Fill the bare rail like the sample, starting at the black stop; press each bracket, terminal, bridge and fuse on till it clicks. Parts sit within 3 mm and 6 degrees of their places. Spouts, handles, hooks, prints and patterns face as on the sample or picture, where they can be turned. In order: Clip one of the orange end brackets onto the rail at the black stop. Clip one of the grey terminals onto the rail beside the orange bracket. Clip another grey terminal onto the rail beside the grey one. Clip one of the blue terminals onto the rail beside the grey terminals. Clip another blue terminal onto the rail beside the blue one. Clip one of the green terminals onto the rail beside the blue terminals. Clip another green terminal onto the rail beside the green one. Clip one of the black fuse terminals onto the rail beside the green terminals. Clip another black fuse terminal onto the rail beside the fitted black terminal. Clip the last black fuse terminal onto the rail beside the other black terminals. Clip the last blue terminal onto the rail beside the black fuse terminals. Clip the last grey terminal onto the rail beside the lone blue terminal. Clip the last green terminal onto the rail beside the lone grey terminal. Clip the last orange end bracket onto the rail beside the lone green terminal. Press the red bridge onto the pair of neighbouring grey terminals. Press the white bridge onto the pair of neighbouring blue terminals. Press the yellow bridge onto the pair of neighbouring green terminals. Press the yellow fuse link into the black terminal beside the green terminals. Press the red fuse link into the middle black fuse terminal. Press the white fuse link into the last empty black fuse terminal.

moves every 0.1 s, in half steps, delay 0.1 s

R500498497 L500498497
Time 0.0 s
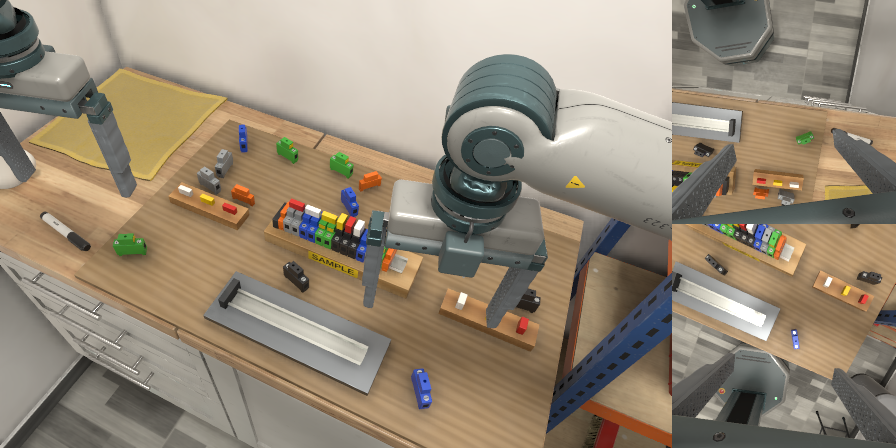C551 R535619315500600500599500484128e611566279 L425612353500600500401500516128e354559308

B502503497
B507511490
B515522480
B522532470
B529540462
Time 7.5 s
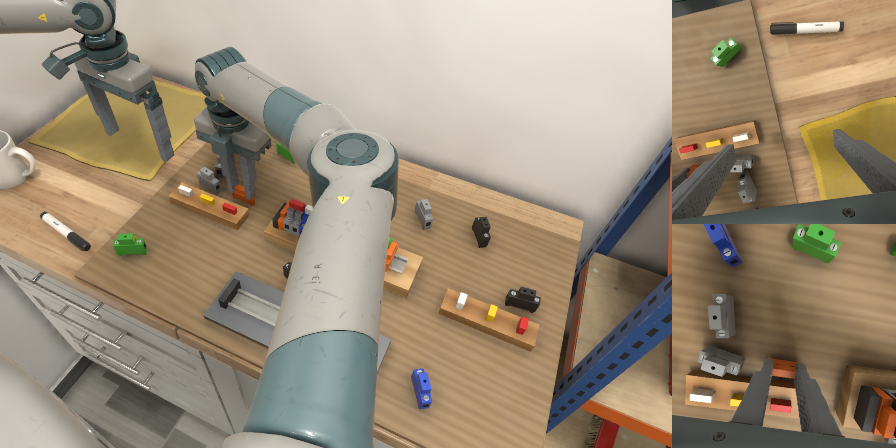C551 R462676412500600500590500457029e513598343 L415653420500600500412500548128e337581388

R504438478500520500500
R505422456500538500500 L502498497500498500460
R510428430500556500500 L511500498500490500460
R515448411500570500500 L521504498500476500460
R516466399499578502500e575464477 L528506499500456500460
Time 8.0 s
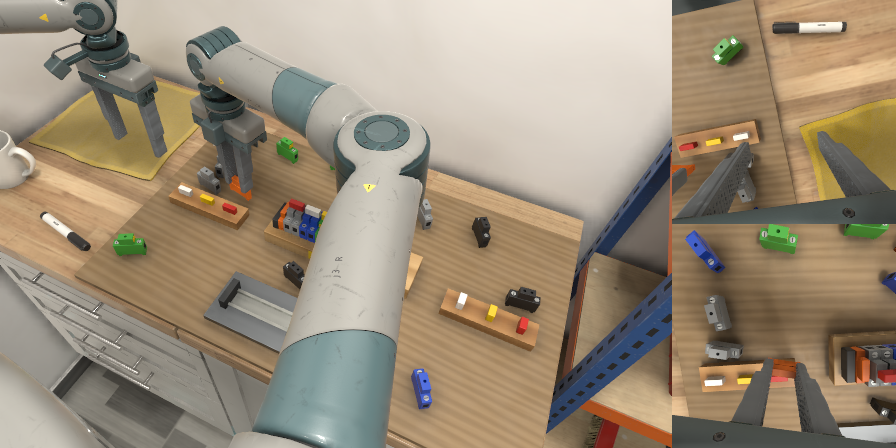C551 R463663404500600501577500436029e520591341 L416654420500600500411500545077e337581388

R517478395497580500500e573470473 L530506497502438501468
R515482391497580500500 L528506499502428501500
R516486389497580500500 L524506498500424500500
R516484389497580500500 L524506498500424500500
R517486390499582502500 L524506498500422500500e526498512
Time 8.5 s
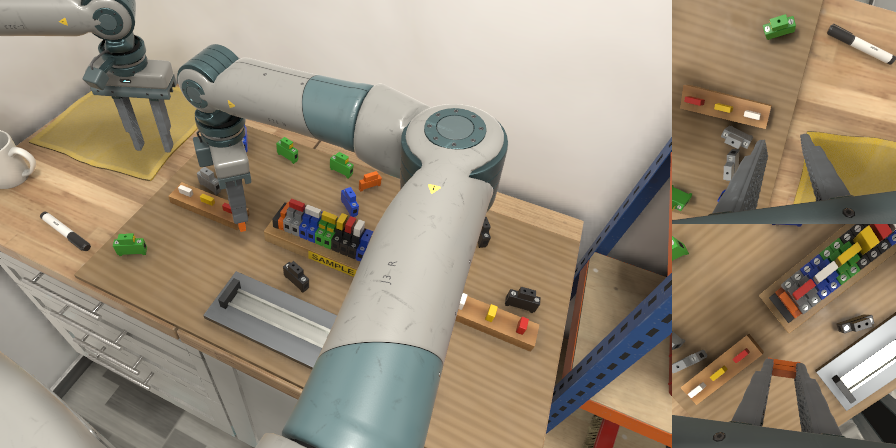C551 R467659381501600501527501404029e536583336 L422656420500600500400500498044e342581391

R515486391499582502500 L524504498500422500500e524494511
R516486389499580502500 L524504498501422498500e523496510
R515492386497570500500 L524504498501424498500e523498510
R516504389497558500500 L523506500502424501500e524502511
R509532419497538500500 L523504500500424500500e529500512
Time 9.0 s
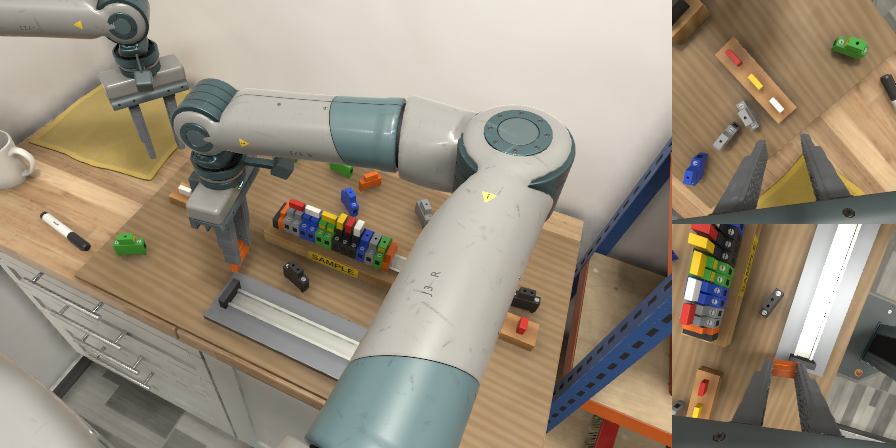C551 R470656358500600501469501405029e548578329 L427657420500600500418500443044e347580393

R498556456 L524506498500422500500e527498510
R491564486 L524506498500422500500
R490554497 L523506500500422500500
R493532500 L524504498500424500500
L524504498503424500500
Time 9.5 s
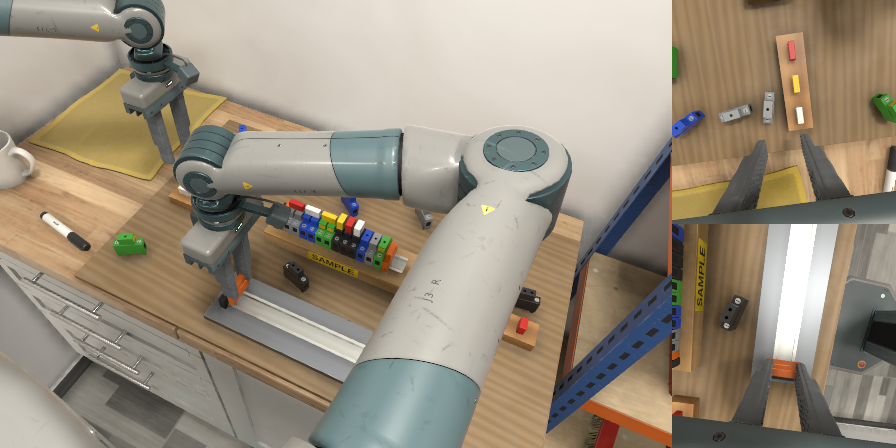C551 R469667351500600500458500409029e550584329 L432659421500600499464499407044e352579395

L524504498503422500500
L524504498502422501500
R501498498 L524506498500422500500e528496509
L524508498500424500500
L523508500500424500500
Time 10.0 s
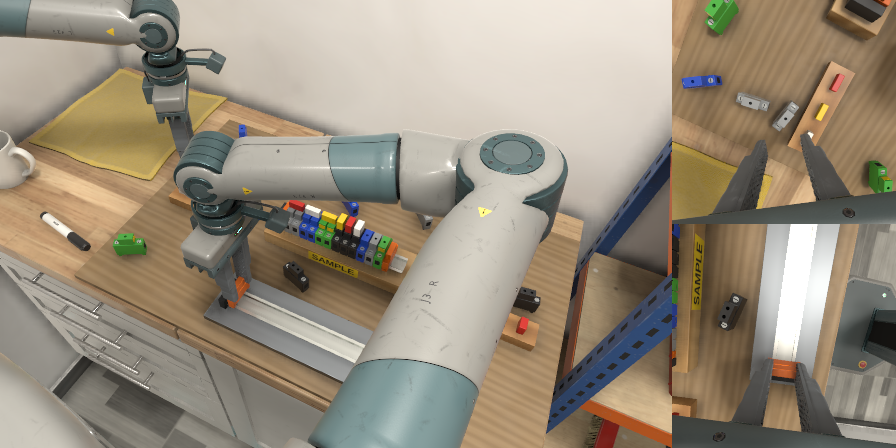C551 R469668351500600500458500409029e550585329 L438661421500600500523500403044e357580396

L523508500500422500500
L524510498500422500500
L525514496501426498500
L522518497503442500500
L518522499502460501500e527508508
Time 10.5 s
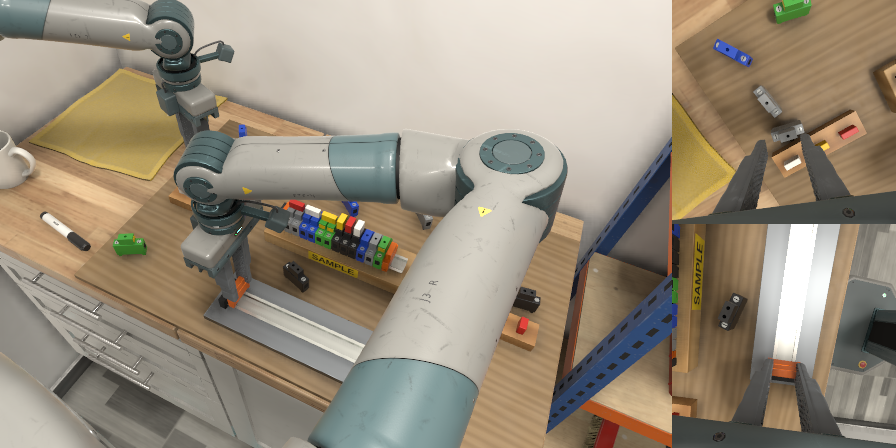C551 R469668351500600500458500409029e550585329 L443664421500600500572500431044e362580398

L511516498500480500500e521504506
L507508498500492500500
hold
hold
L500496497
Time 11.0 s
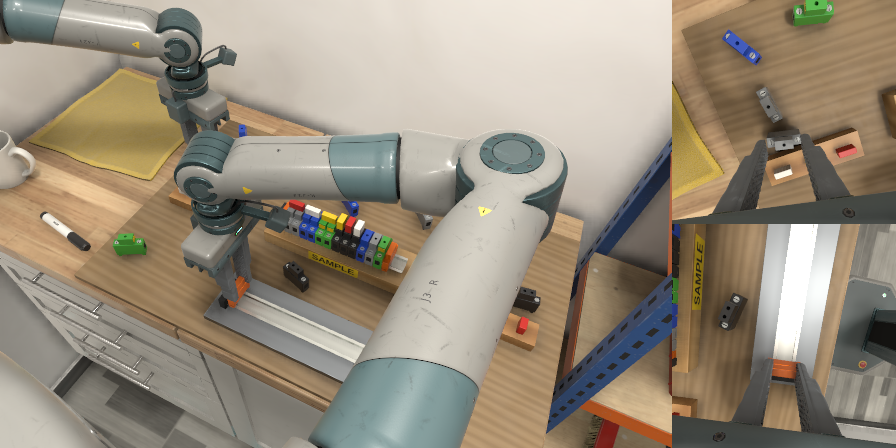C551 R469668351500600500458500409029e550585329 L445667421500600500581500441044e365580399

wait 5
R498500499
R494502501
R492506501
R490506503
R493508502
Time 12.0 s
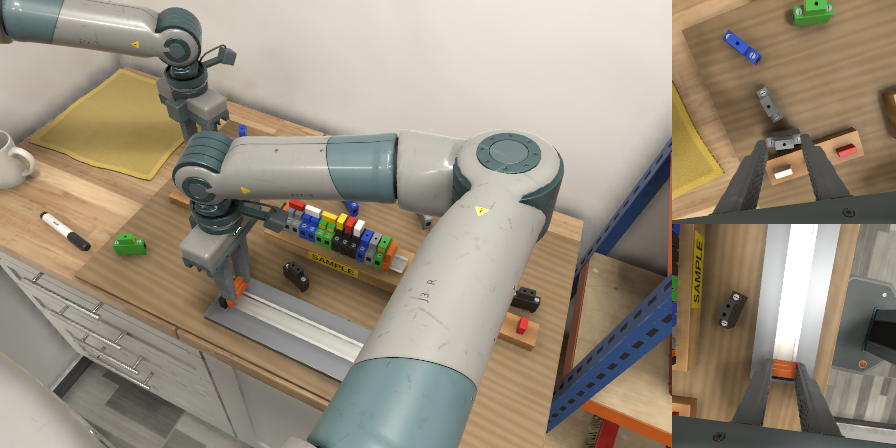C551 R469669351500600500458500409029e549586329 L445666421500600500580500441044e365580399

R496510499
R500512497
R501512496
R501512496
R500512497
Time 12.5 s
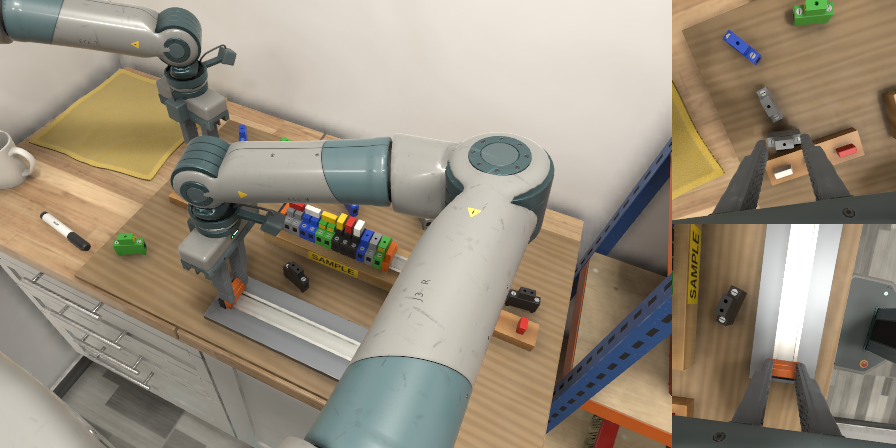C551 R468671352500600500458500409029e548587330 L445666421500600500580500441044e365580399

R501514498
R501518498
R501524498
R501528498
R501500498
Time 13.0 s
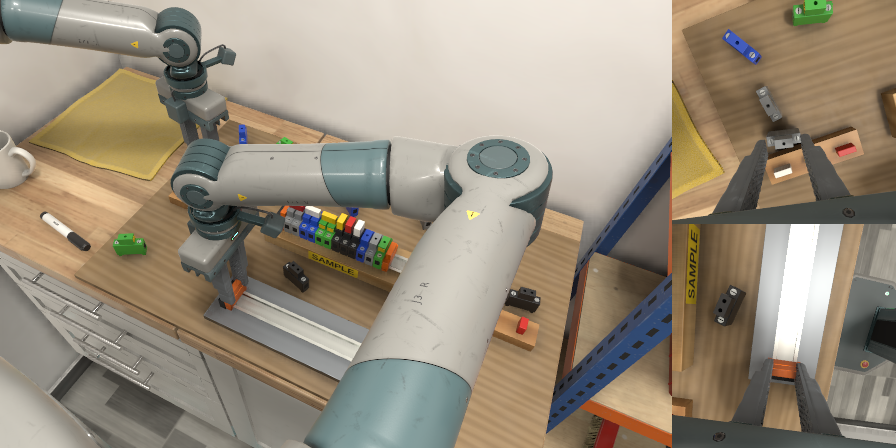C551 R467672352500600500458500409029e548588330 L445666421500600500580500441044e365580399

hold
hold
hold
hold
hold
